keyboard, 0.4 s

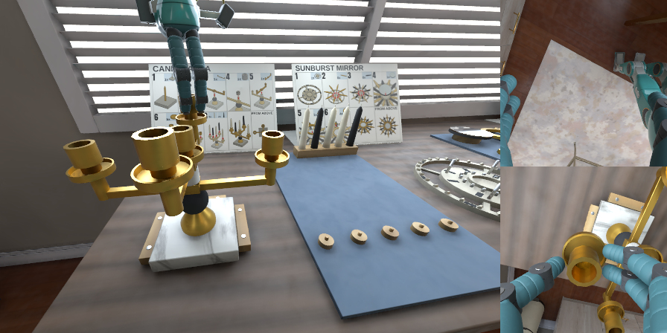R -103 59 324, 0 100 -1, 46 0 -89, 37, tips 0 -28 145, 12 27 146, -12 27 146. L -452 -120 -257, 0 100 0, 83 0 56, 126, tips 0 75 145, 12 -74 147, -12 -74 147. Base. Head -34 30. Camera 276, 0 50 87, 100 0 0

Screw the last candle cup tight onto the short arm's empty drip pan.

R> a1 s1 q41 x1
